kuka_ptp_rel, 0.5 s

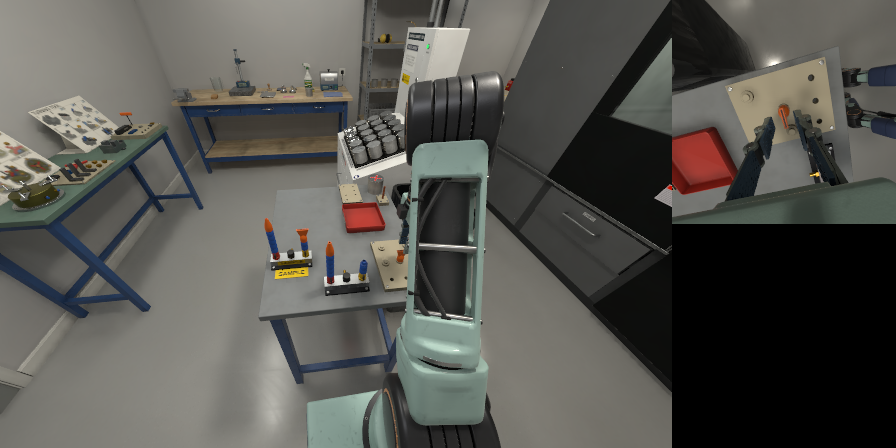R joints 7 33 -19 99 13 50 -120, 500 -186 95, 0 -1 -100, -100 3 0, 36. Torso joints 399. Base. Camera 3 124 663, 74 -10 -67, -14 -99 0

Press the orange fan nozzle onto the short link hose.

PTP_REL {A1 0.53, A2 5.71, A3 1.04, A4 1.16, A5 2.84, A6 -6.55, A7 -1.81}
